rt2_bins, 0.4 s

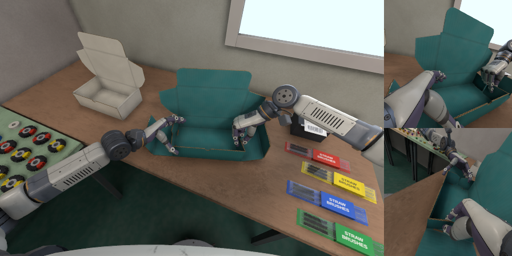R 485 -157 50, -27 3 -96, 17 98 -2, 0, tips 14 40 124, 18 52 125, 6 45 63, -10 42 56, -22 42 51. L 493 67 72, 3 -81 -59, -97 12 -22, 96, tips 17 20 119, 21 -112 120, 4 -112 122, -14 -116 117, -29 -110 98. Base. Head 3 50. Camera 125 3 565, 64 3 -77, 5 -100 0

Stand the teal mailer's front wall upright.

0 128 128 128 128 128 128 254 124 111 133 125 145 132 128 128 128 128 127 128 128 128 128 128 128 128 128 128 128 0 128 128 128 128 128 128 128 128 128 130 130 130 127 127 127 128 128 128 128 128
